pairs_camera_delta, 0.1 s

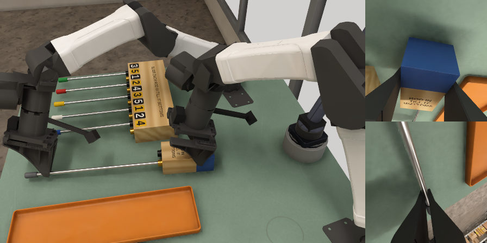R -309 114 777, -25 93 28, 9 31 -95, 7. L 40 73 805, -31 73 61, 10 66 -75, 60. Camera 638, 0 -73 -68

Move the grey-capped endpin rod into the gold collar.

R: position x=+6 y=+1 z=+5 rotation rx=+1.2 ry=+0.8 rz=-0.3 grip=-7 | L: position x=+0 y=+0 z=+0 rotation rx=+0.0 ry=+0.0 rz=-0.1 grip=-10
